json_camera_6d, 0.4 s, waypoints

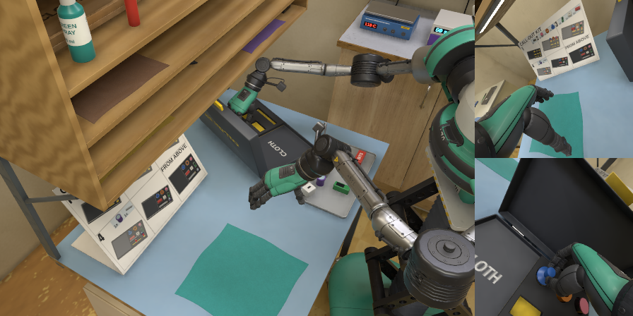R 21 -112 1477, 0 70 71, -73 49 -48, 12, tips 17 33 124, 24 62 126, 6 58 125, -10 43 56, -22 42 51. L 101 103 1058, 0 70 71, 100 5 -6, 96, tips 15 12 123, 21 -106 124, 4 -106 125, -13 -107 122, -28 -104 102. Base. Camera 1846, 0 -70 -71
{"right": {"position": [0.021, -0.112, 1.477], "rotation": [0.685, 0.516, -0.514, -0.728, 0.489, -0.480], "gripper": 0.012, "thumb": [0.017, 0.033, 0.124], "index": [0.024, 0.062, 0.126], "middle": [0.006, 0.058, 0.125], "ring": [-0.010, 0.043, 0.056], "little": [-0.022, 0.042, 0.051]}, "left": {"position": [0.101, 0.103, 1.058], "rotation": [0.077, -0.709, 0.701, 0.997, 0.053, -0.056], "gripper": 0.096, "thumb": [0.015, 0.012, 0.123], "index": [0.021, -0.106, 0.124], "middle": [0.004, -0.106, 0.125], "ring": [-0.013, -0.107, 0.122], "little": [-0.028, -0.104, 0.102]}, "base": [0.000, 0.000, 0.000]}

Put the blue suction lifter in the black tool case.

{"right": {"position": [0.020, -0.106, 1.484], "rotation": [0.685, 0.516, -0.514, -0.728, 0.489, -0.480], "gripper": 0.000, "thumb": [0.018, 0.050, 0.118], "index": [0.021, 0.048, 0.121], "middle": [0.006, 0.055, 0.124], "ring": [-0.010, 0.043, 0.055], "little": [-0.022, 0.042, 0.051]}, "left": {"position": [0.101, 0.103, 1.058], "rotation": [0.077, -0.710, 0.701, 0.997, 0.053, -0.055], "gripper": 0.096, "thumb": [0.015, 0.012, 0.123], "index": [0.021, -0.106, 0.124], "middle": [0.004, -0.106, 0.125], "ring": [-0.013, -0.107, 0.122], "little": [-0.028, -0.104, 0.102]}, "base": [0.000, 0.000, 0.000]}
